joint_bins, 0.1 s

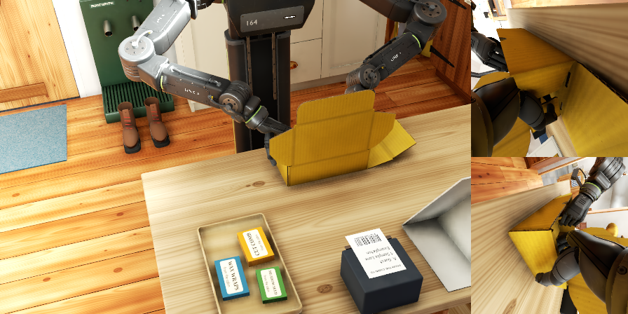R joints 69 45 -87 100 74 -32 -51, 561 -83 41, 58 3 -82, -8 100 -1, 46, tips 13 11 105, 17 72 106, 4 68 105, -11 68 102, -23 70 91. L joints 63 46 -88 107 27 -38 -20, 569 109 22, 75 20 -63, -11 98 18, 0, tips 13 -31 91, 16 -43 92, 5 -39 51, -9 -35 46, -18 -35 43. Torso joints 670. Base. Camera 1597 -351 896, -78 11 -62, 19 98 -7

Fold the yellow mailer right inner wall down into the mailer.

128 128 128 128 129 128 128 142 128 128 128 128 127 128 128 128 128 128 128 128 128 128 128 128 128 128 128 128 128 128 1 128 128 128 128 128 128 128 128 128 128 128 128 128 128 128 128 128 128 128
